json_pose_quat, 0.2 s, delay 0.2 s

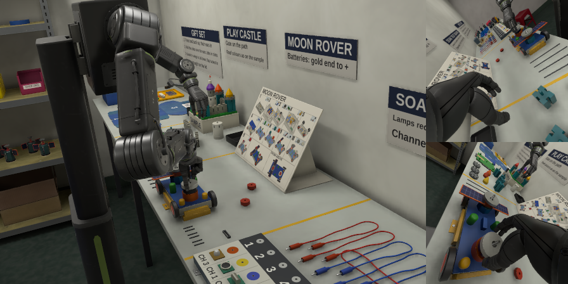R 193 -70 902, 0 0 -100, 50 87 0, 56, tips 13 5 105, 20 73 105, 5 73 105, -8 34 55, -18 33 50. L 388 358 981, 0 0 -100, -17 98 0, 42, tips 12 -12 105, 20 -66 105, 5 -66 105, -9 -34 55, -18 -33 50. Base. Camera -120 -1171 1451, 32 88 -35, 92 -38 -9
{"right": {"position": [0.193, -0.070, 0.902], "rotation": [0.001, 0.258, 0.966, 0.001], "gripper": 0.056, "thumb": [0.013, 0.005, 0.105], "index": [0.020, 0.073, 0.105], "middle": [0.005, 0.073, 0.105], "ring": [-0.008, 0.034, 0.055], "little": [-0.018, 0.033, 0.050]}, "left": {"position": [0.388, 0.358, 0.981], "rotation": [0.001, 0.087, -0.996, 0.001], "gripper": 0.042, "thumb": [0.012, -0.012, 0.105], "index": [0.020, -0.066, 0.105], "middle": [0.005, -0.066, 0.105], "ring": [-0.009, -0.034, 0.055], "little": [-0.018, -0.033, 0.050]}, "base": [0.000, 0.000, 0.000]}

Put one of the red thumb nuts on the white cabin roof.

{"right": {"position": [0.243, -0.089, 0.901], "rotation": [0.000, 0.219, 0.976, 0.000], "gripper": 0.046, "thumb": [0.013, 0.009, 0.105], "index": [0.020, 0.067, 0.105], "middle": [0.005, 0.068, 0.105], "little": [-0.018, 0.033, 0.049]}, "left": {"index": [0.020, -0.066, 0.106], "ring": [-0.009, -0.034, 0.056]}}
